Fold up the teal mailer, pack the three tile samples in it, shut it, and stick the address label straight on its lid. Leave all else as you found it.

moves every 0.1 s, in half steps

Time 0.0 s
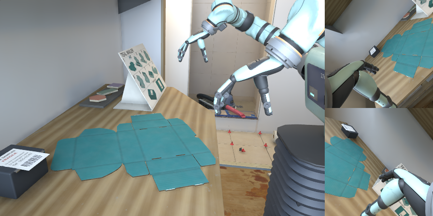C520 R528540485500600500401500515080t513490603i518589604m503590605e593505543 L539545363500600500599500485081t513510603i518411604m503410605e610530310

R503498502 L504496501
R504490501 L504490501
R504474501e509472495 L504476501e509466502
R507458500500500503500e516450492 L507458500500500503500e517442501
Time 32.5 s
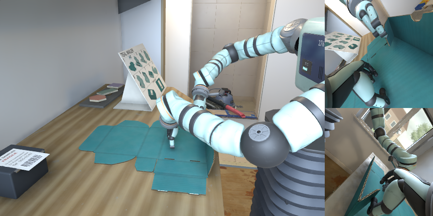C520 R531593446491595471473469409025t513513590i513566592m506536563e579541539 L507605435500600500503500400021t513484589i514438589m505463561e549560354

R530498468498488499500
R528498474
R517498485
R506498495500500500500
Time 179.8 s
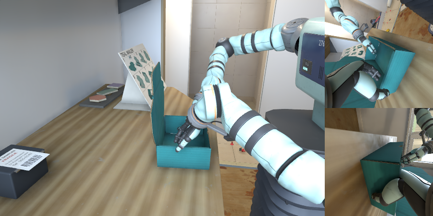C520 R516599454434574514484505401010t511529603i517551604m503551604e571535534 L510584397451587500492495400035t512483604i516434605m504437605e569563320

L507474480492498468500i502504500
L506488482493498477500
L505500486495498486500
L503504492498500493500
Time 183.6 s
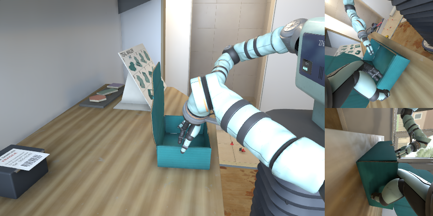C520 R516598454432573499482482403008t512528604i517547603m504549604e580544538 L513583394468595497493495400034t512484604i518439606m503437605e566557317

Rt503528486i500493497 Li506484500
Li506483500
hold
hold
R500500500506496505500 L500524500
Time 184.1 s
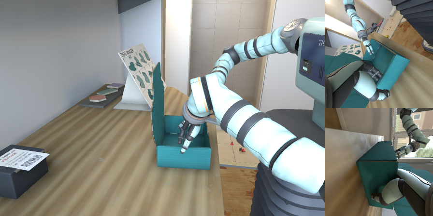C520 R516598454432573498482481403008t512528604i518547603m504549604e581544539 L513583394468595497493494400034t512484604i518438605m503437605e566557317

R500502497519494505500
R500504497523494503500
R500506497524496501500
R500508497527498501500t502528487i499489496m500491497 Li506482501
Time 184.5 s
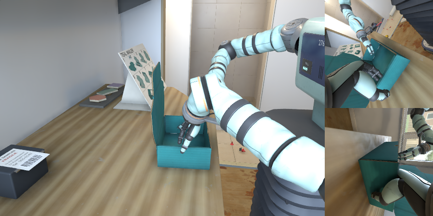C520 R516598455433573509484498401007t513530603i518549603m504550604e574537536 L513583394468595497493494400034t512484604i518439605m503437605e566557317

R500508497529498502500i499487496
R500508500524500501500e471482478
R499508502520500500500t502529486i499488495 Li505482500
hold
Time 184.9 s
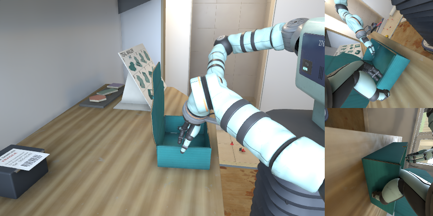C520 R517599455433571520485513402004t512531603i518548604m504548604e568532531 L513583394468595497493494400034t512484604i518438605m503437605e566557317

hold
R498504499503502502500 Li505481501
L501524498
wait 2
R500508497499502502500 Li505480500
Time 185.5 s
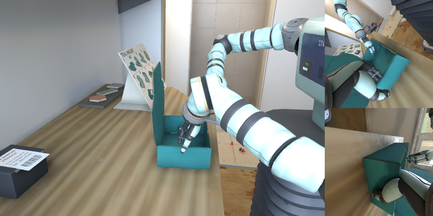C520 R517599455433571522486516402003t512532603i516549604m504548604e567531531 L513583394468595497493494400034t512484604i518438605m503437605e566557317

R500512497495502504500t502525487i501487495m500492496
R500514497494502505500
R498516499495502504500t505526487i500487495
hold
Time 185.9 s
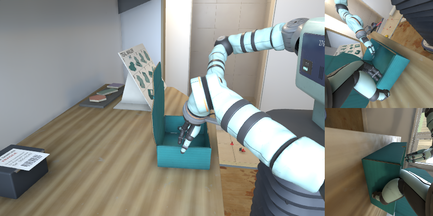C520 R517599455433572519484511402003t512531603i518547603m504547603e569533532 L513583394468595496493494400034t512484604i518438605m503437605e566557317

R500516500499500504500 Li505480500
hold
hold
R498508499t503521491i500491496m500495498
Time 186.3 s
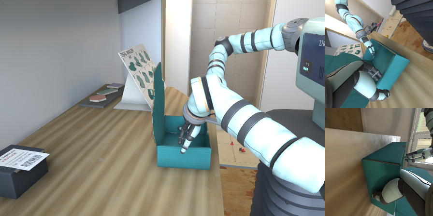C520 R517599455434572519484511402004t511531604i517547603m504547603e569533532 L513583393468595497493494400034t512484604i517437605m503437605e566557317

R498500499t501507498i500497499m500498500
R498492499498498503500t500499500i500501500m500501500 Li506481501
R497484500494498501500t500499500
R496468499492498497500t499499500i500502500m500502500
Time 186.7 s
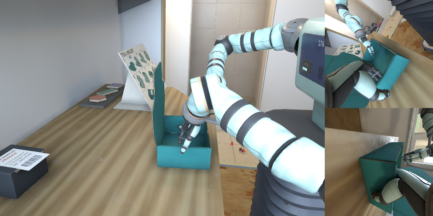C520 R516597455434573516485508401008t512528604i518549604m504549604e569532533 L513583394468595497493494400034t512484604i518438605m503437605e566557317

R496460499492496491500t499499500i500502500m500503500
R496456502491496485500t500494499i500506500m500506500
R495454504491498478500t500488499i500513501m500512501
R496456505495500471500t501488500 Li506480500
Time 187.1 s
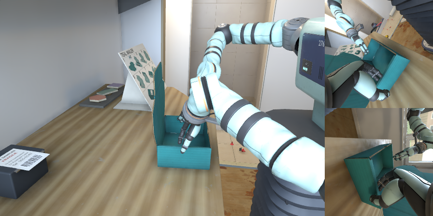C520 R516588455441580510488504401020t512522604i518555604m504555604e568519534 L513583394468595497493494400034t512484604i518438606m503437605e566557317

R501460508498502466500t501493501i500507501m500507501
R506466515501502466500t501498501
R510474520502502468500
R511486519501502476500m500501500 Li506480499
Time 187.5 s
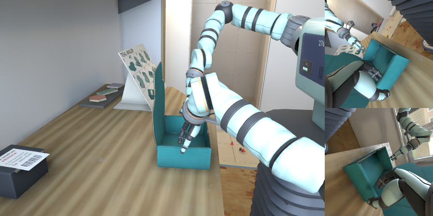C520 R518582457462592510488506401034t513515605i518562605m504562605e565497527 L513583393468595497493494400034t512484604i518438606m503437605e566557317

R506498515502502484500
R503502510503502490500
R502502504
Li505481500
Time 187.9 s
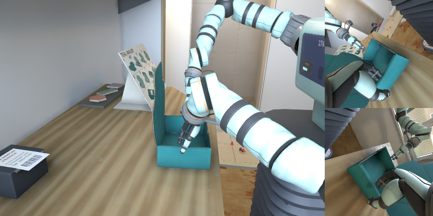C520 R519582459470595512487508401034t513516605i518562605m504563605e564491524 L513583393468595497493494400034t512484604i518437605m503437605e566557317

hold
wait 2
R500500503
R499500504
hold
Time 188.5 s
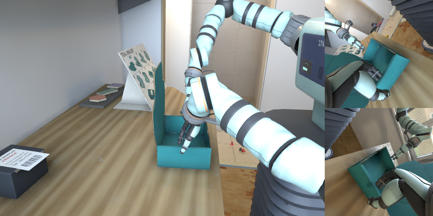C520 R520582460470595512487509401034t513516605i518562605m504563605e564491524 L513583393468595497493494400034t512484604i518437605m503437605e566557317

Li505481501
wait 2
R500506503
R500512503e498518506 Li505481500
R499514502e497526508
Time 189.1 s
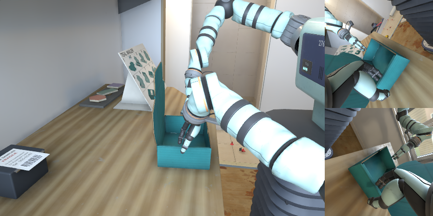C520 R520583460470595512488509401034t513516605i518562605m504563605e564493524 L513583393468595497493494400034t512484604i518437606m503437605e566557317

R499514502i500501500e498522509
R499518504i501502501e496518505
R498522506i501503501e496514499
R497524508i502504502
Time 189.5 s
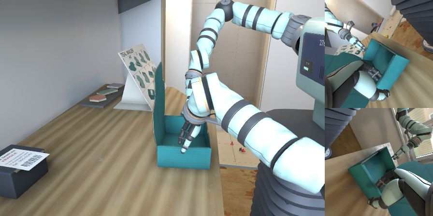C520 R520584459469595511487507401033t513516605i516559604m504563605e564495526 L513583393468595497493494400034t512484604i517437606m503437605e566557317

R497528508i502505502
Ri502506503
R497526510504500498500i502508503
Ri503510503
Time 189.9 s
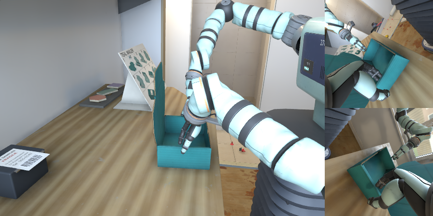C520 R520584459469595510487506401032t513516605i516558604m504563605e564496526 L513583393468595497493494400035t512484604i517436606m503437605e566557317

Ri503511503 Li506483499
Ri503512503 Li507483499
Ri504513503
hold
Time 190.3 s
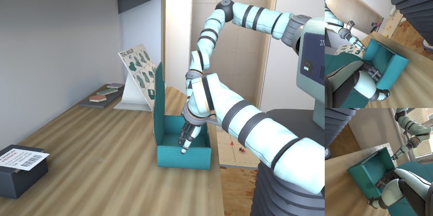C520 R520584459469595509487506401032t513516605i516558605m504563605e565496526 L513583393468595497493494400035t512484604i517436604m503437605e566557317

R495516509i504514502 L498516503i507484501
R495502509i505515502 L498508503
R498482509504500498500i506515501 L499500504i507485501
R503462510501504498500 L501494506i503492500
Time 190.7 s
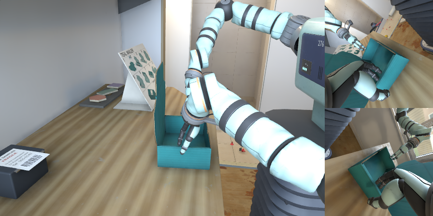C520 R519582460470595511487507401038t513516605i520570607m504563605e566494526 L512584394469595495492493401041t512484604i523423606m503437605e565556318

R511446519498510499500i499496499 L504482508499500502500i496511500
R524446531494518498500i496491499 L507484513502500504500i494514500
R530460543490526497500i496491499 L507492518502502507500i496511499
R531474554486530495500 L504498518502502507500
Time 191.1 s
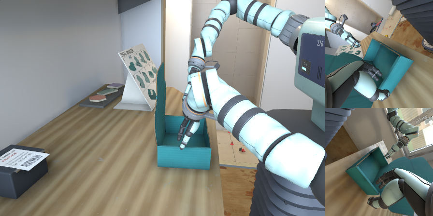C520 R522573465472596510477504403036t513516605i519566606m504563605e575487534 L512581396467594496492493401036t512484604i519434606m503437605e564556318

R529480560485532493500 L501506516502500507500i499502500
R529482560485534493500i500499500 L501514511504500511500
R532480557486534495500 L504518505505502514500
R533480558486532495500 L504522501503502512500e526534505
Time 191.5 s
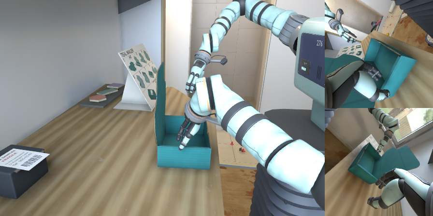C520 R529567480479598505450493414034t513516605i517563606m504563605e591488545 L512584399459591499492495400035t512484604i518437606m503437605e567560319

R533480558484532495500 L506522499503500512500
R533480558484534495500 L504524498503500510500
R533482558486534495500 L503524500503502510500
R529482555486530495500 L502522501503502510500
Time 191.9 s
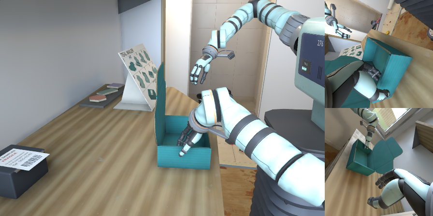C520 R537563493483598498430486430034t513516605i518563606m504563605e610490552 L512590399452588501491496400034t512484604i517437606m503437605e572566320

R517488533492518497500 L501512498
L501504498
hold
R500498497501500498500
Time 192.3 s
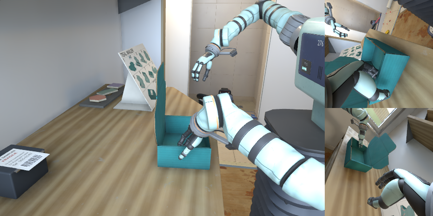C520 R539562497484599495424485437034t513516605i518563606m504563605e616491554 L512591399450587502491497400034t512484604i517437606m503437605e574568320

hold
hold
hold
R503498500
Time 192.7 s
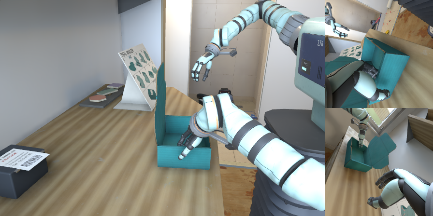C520 R539562497485599496424485437034t513516605i518563606m504563605e616491554 L512591399450587502491497400034t512484604i517437606m503437605e574568320

L502498497
hold
L504496498
hold
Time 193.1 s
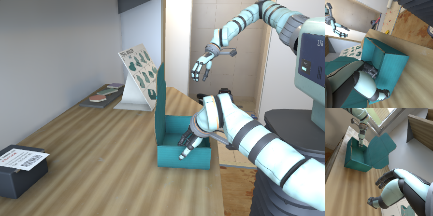C520 R539562497485599496424485437034t513516605i518563606m504563605e616491554 L512591399450587502491497400034t512484604i517437606m503437605e574567320

hold
hold
Lt501495500i500506500m500504501
hold
Li500506500m500505500
